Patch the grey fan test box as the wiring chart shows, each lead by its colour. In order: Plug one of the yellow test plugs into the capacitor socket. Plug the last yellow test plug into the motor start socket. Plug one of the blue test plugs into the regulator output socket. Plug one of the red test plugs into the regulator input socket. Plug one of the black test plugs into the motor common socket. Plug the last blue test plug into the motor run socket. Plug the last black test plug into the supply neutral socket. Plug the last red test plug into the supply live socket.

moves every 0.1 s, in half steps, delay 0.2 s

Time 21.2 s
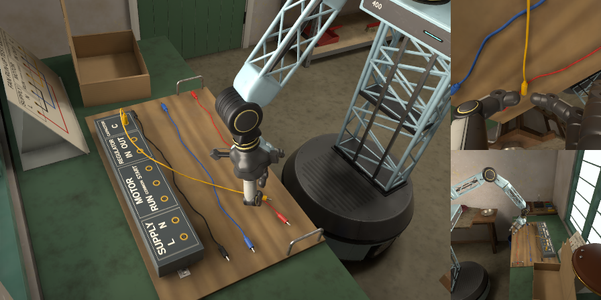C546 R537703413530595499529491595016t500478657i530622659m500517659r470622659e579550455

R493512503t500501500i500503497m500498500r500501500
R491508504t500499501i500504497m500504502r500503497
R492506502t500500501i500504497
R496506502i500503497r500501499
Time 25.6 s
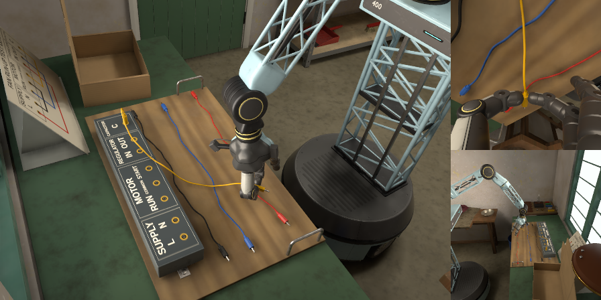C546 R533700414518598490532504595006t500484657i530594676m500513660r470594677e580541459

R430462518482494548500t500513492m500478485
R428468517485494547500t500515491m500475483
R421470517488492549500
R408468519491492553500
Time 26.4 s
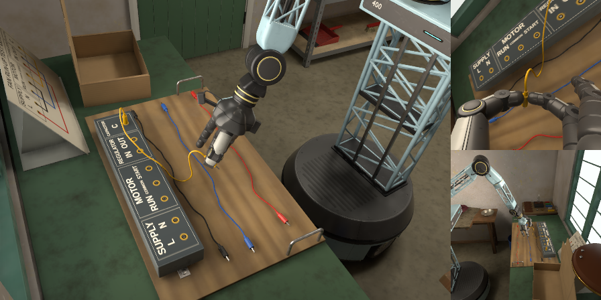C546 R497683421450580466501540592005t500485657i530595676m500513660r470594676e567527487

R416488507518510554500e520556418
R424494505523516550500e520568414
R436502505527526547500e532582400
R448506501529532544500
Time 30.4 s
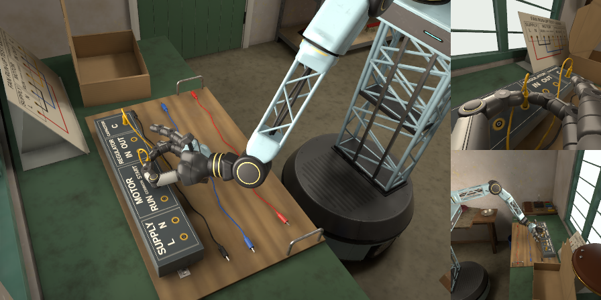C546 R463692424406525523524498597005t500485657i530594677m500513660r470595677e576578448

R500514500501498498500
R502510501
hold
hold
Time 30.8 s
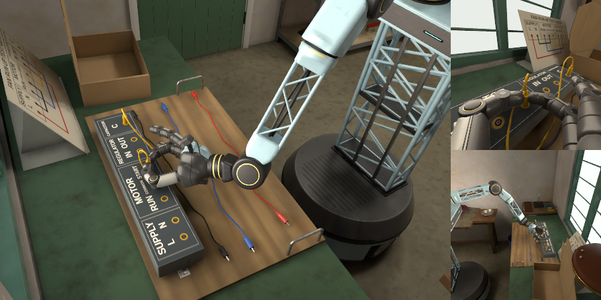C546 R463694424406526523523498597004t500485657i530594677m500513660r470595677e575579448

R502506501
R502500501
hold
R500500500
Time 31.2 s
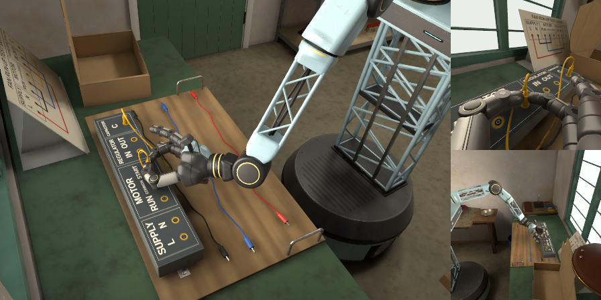C546 R463693424406526523523498597004t500485657i530594677m500513660r470595677e575578448

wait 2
Rt500515491i500501499m500475483r500501499
Rt500508495i500511494m500484490r500510494
Rt500497499i500517491m500500497r500517491
Rt500491501i500522487m500508499r500523486
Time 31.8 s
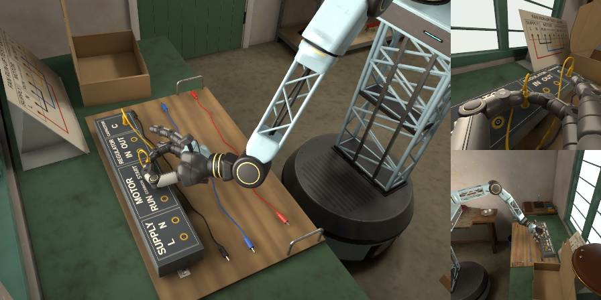C546 R463693424406526523523498597005t500485657i530595676m500513660r470595676e575578448

Rt500491502i500519487m500509500r500519487
Rt500491501i500513490m500509501r500514489
Rt500496500i500508493m500504501
Rt500499499m500501500
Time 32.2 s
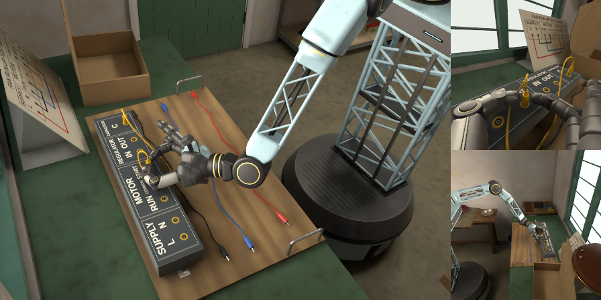C546 R463694424406526523523498597019t500478658i530619662m500520660r470619662e575578448

R502496501t500501500m500499500
R504490500
R510482499i500503497
R515470498
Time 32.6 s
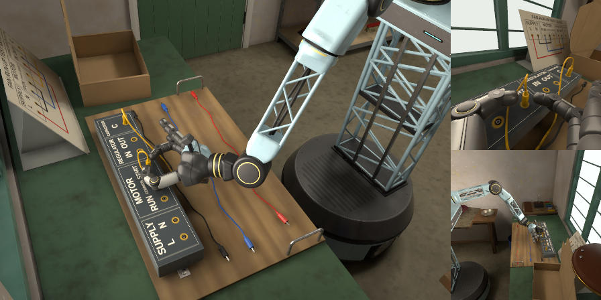C546 R463693424406526523523498597023t500476658i530622659m500522660r470624657e576577448

R519462500504494498500
R519460507512482496500
R516466519519470493500
R511476532523462486500
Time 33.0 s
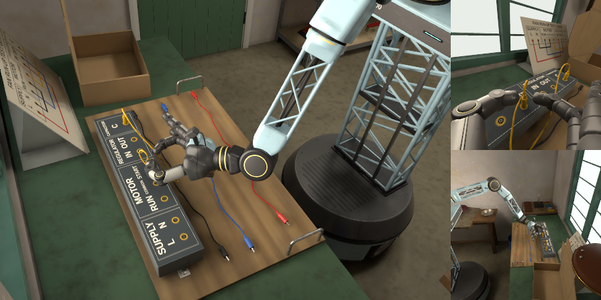C546 R466686424406527520519495598022t500476658i530622659m500522660r470624657e577571448

R505484545528458482500e502426527
R503490560531460477500
R502494569533462473500
R497496581536466473500
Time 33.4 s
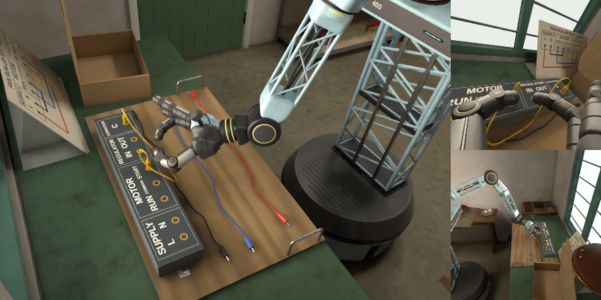C546 R469682431406535498489477597022t500476658i530622659m500522660r470624657e579556452

R496502589538468472500
R494506593541472471500
R492508596542474470500
R491512598542474470500
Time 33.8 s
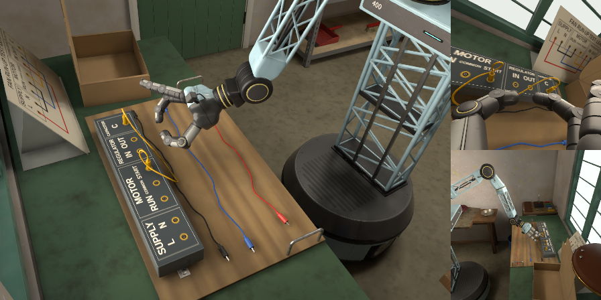C546 R469682448417554488461457581022t500476658i530622659m500522660r470624657e575542463

R490516595543474472500
R490518592543474472500
R492520589543474472500
R491520584541472471500
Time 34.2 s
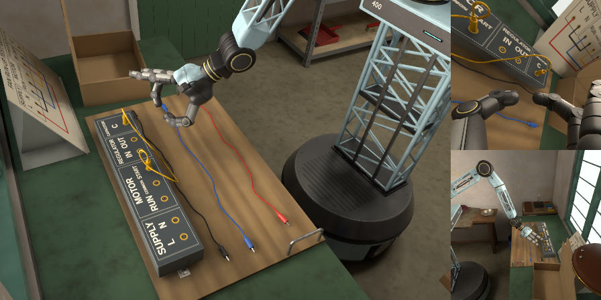C546 R467686471433574494434444551022t500476658i530622659m500522660r470624657e570534475

R489522578541472469500
R490522569537472467500
R494524560535472466500
R492524551534472464500
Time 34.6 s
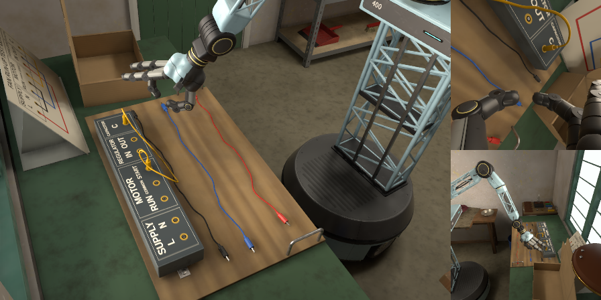C546 R466691486448585505417449522022t500476658i530622659m500522660r470624657e566535480

R492526540531474461500
R492526528528478459500
R494526522526482462500
R497520512518486471500
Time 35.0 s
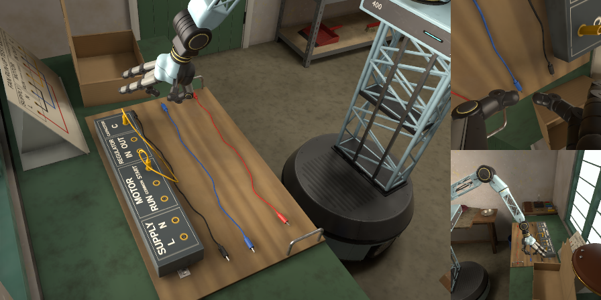C546 R465696497471594518404471493022t500476658i530622659m500522660r470624657e558539488

R499514506512492481500
R498506503505496491500
hold
hold
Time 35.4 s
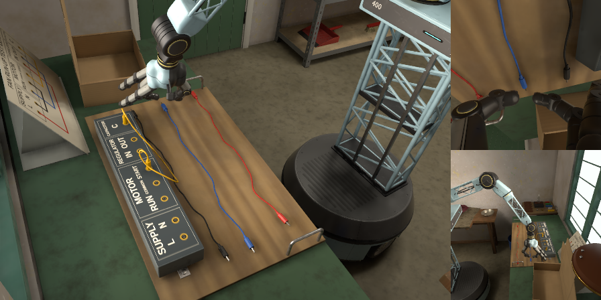C546 R464700500486595527402491482022t500476658i530622659m500522660r470624657e551548491

hold
R503516499500502500500
R504532498
R504542498500502500500
R501540498
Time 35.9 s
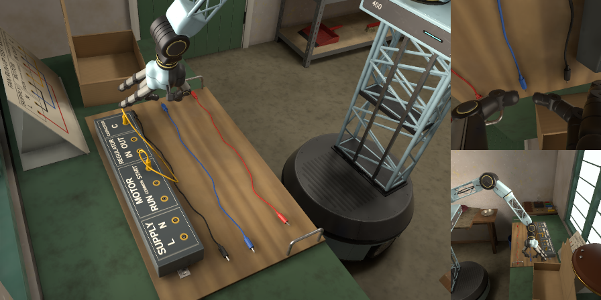C546 R464701500487595527402492482022t500476658i530622659m500522660r470624657e551550491

R503532499
R500520500
hold
R500508500
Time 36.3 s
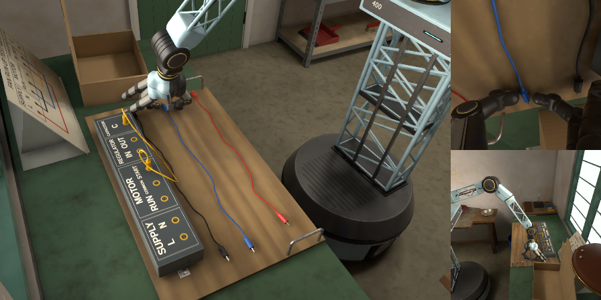C546 R465709499487595528402492483022t500476658i530622659m500522660r470624657e549556490

hold
hold
Rt500502501i500502498m500497500
Rt500503501m500495500
Rm500495500
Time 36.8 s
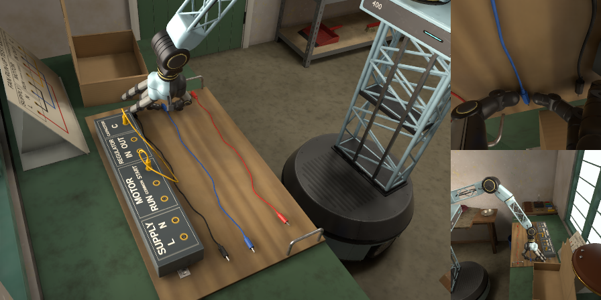C546 R465710499488595527402492483022t500477657i530622659m500522660r470624657e549557490

Rt500503501i500503497m500495500
Rt500503501m500495500
Rm500495500
Rt500503501m500495500
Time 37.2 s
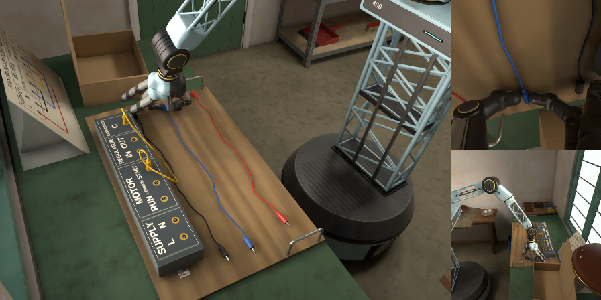C546 R465710499488595527402492483012t500480657i530621660m500515660r470624657e549557490

Rt500498501m500499500
Rt500499500i500503498m500497498r500498502
Rt500502499i500499501m500494496r500493506
Ri500494505m500493496
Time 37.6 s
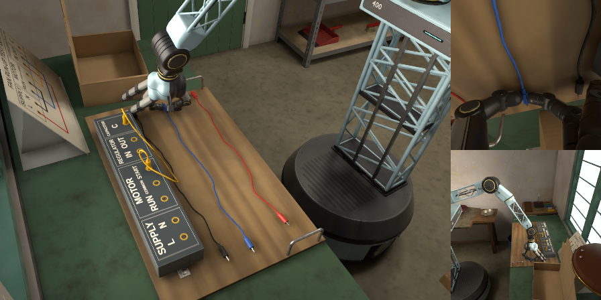C546 R465710499487595527402492483009t500481657i530621661m500513661r470625657e549557490

Ri500492506m500494497r500492506
Rt500504500i500491507m500494497r500492506
Ri500492506r500492506
Ri500492506r500492505
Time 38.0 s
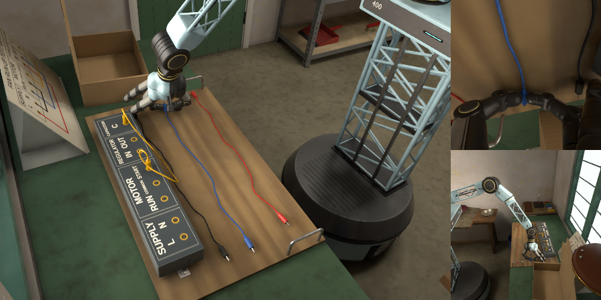C546 R465710499487595527402491483006t500481656i530617664m500511659r470615665e549557490

Ri500492506r500492505
Rt500504499m500493497r500492505
R502502501t500508497i500495503m500487493r500493504
R502494501501502498500t500513494m500479487r500496502
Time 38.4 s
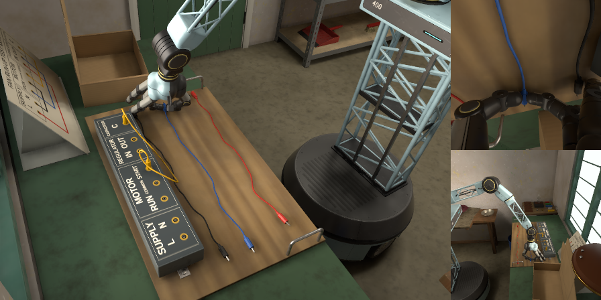C546 R465710499486595527402491483006t500482656i530615665m500511659r470606670e549556490

R502484501t500515492i500496503m500476484r500497501
R502474501t500516492i500497502m500475483r500496502
R505472496499502502500t500515492m500476484r500495502
R508474486493508507500t500511494i500499501m500480488r500493503
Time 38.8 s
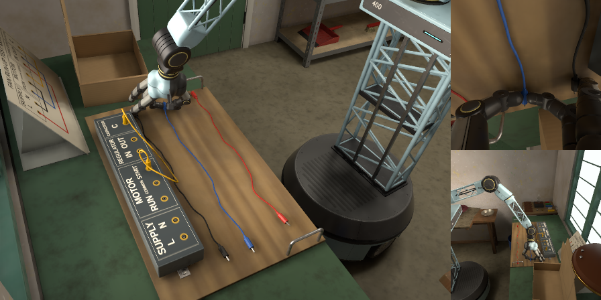C546 R465708499487595527402491484005t500483657i530608670m500511661r470600674e550555490

R515476476484516514500t500507496i500495503m500485491r500493503
R516468467477526521500i500496503m500486492r500496502
R515464460471532527500i500498501r500499500
R511462455468534532500t500508496m500485491r500501499
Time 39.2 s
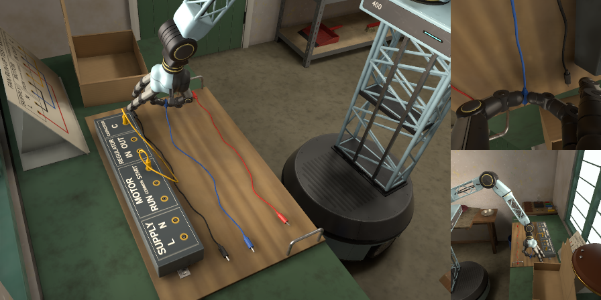C546 R467701494480596519402480497005t500483657i530605672m500511661r470593677e554545489

R506466452466534533500t500510495i500501499m500483489r500502499
R502466452466534533500t500511494i500499500m500480487
R497468448466534533500t500513492i500498501m500478485
R493468446467536534500t500514491i500497502m500476483
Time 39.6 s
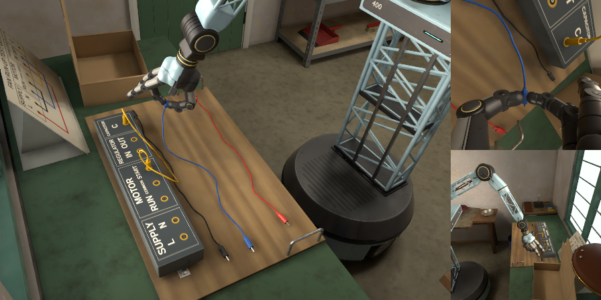C546 R468694485463593506411463524005t500483658i530605672m500511661r470594676e560537487

R489470446468536532500t500516490i500496502m500474481
R484470446467534534500i500497501
R482474449467534534500i500499500e529514450
R481478448467534534500i500498501
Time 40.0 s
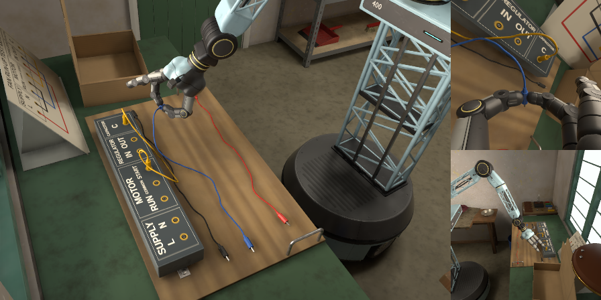C546 R466687474442582497432454556005t500483658i530600674m500511661r470594676e567533480

R481482448467534534500i500496501
R478484451467536534500
R475488456469536535500
R474494458469536535500i500499501
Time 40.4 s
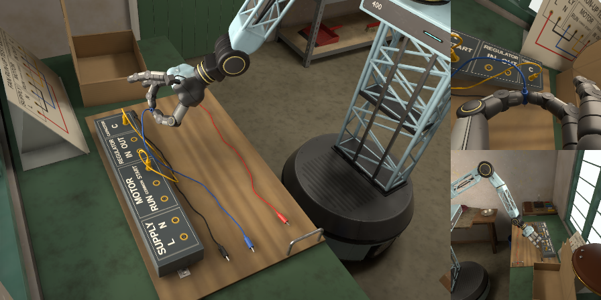C546 R461682463424565497461458582005t500483658i530597675m500511661r470594676e572537470

R474498463469536535500
R475502468469534535500
R477510472469534535500
R476516478470534533500
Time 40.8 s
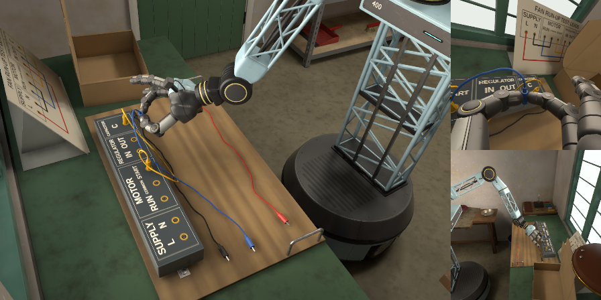C546 R455680455411545506494474596005t500483658i530595676m500511661r470594676e575548459

R479520485473528528500
R485518491480520521500
R490512496490512513500
Rt500515491i500499500m500475483
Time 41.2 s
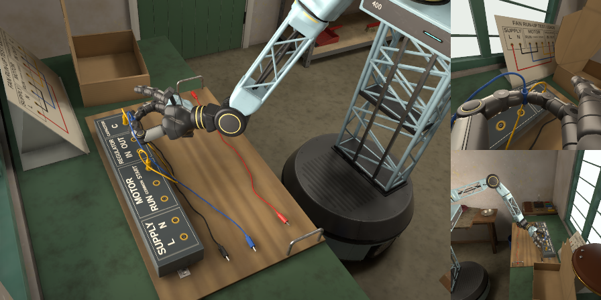C546 R451683451406528520519496598005t500483658i530595676m500511661r470594676e574563453

R500502500499500502500t500512493i500497501m500479487r500497501
R500500500499500502500t500509496i500496501m500485491r500496502
Rt500508496i500498501m500486492r500498501
Ri500501500r500501500
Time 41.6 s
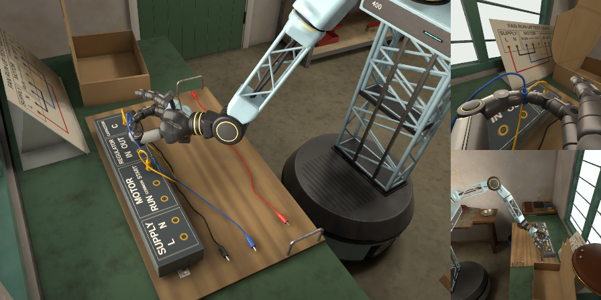C546 R450684451406525522523500597005t500483658i530593677m500511661r470593677e574568452

Ri500502499
R502500501
R503502502499500502500
R505504503497500505500
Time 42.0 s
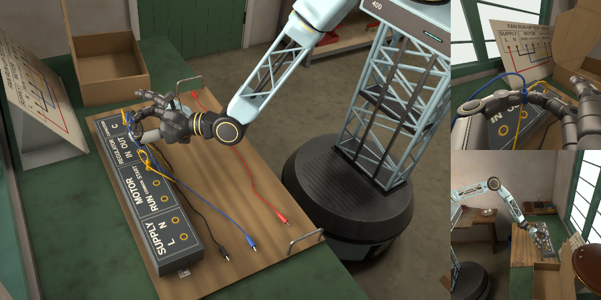C546 R450684451406525523523500597005t500483658i530593677m500511661r470593677e574568452

R506508506496500507500
R507512507496500507500e506518490
R506518506497500505500
R503520502
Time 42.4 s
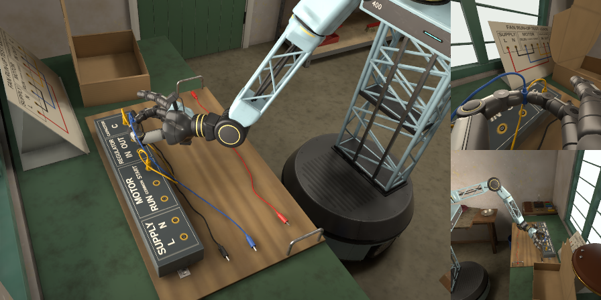C546 R451685452405522522523503597005t500483658i530593677m500511661r470593677e574570452

R500518500
R498512496i500501500r500501499
R500508493
R500504493
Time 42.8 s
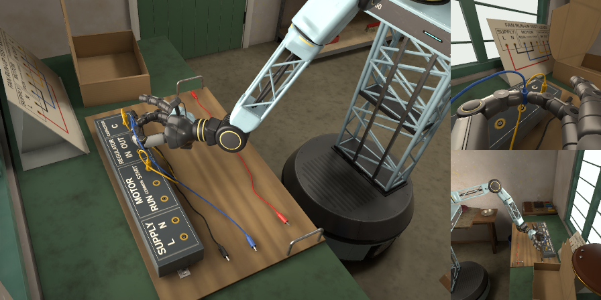C546 R451689452405521522523505597005t500483658i530593677m500511661r470593677e574574450

R499502494
R498502499
R497506501
R494508501
